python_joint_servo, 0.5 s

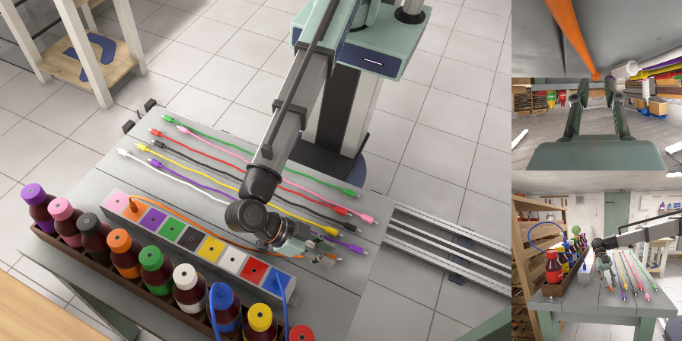R joints -5 76 144 129 52 -95 69, 690 240 829, -30 76 -57, -93 -36 0, 27. Torso joints 649. Base. Camera 1108 287 1666, -52 -29 -80, -48 88 -1
arm.servo_j([-0.092, 1.322, 0.144, 0.129, 0.914, -1.650, 1.210])
arm.gripper.move(0.027)
torso.move(0.649)
base.move(0.000, 0.000, 0.000)

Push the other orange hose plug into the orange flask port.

arm.servo_j([-0.093, 1.311, 0.145, 0.130, 0.906, -1.639, 1.201])
arm.gripper.move(0.000)
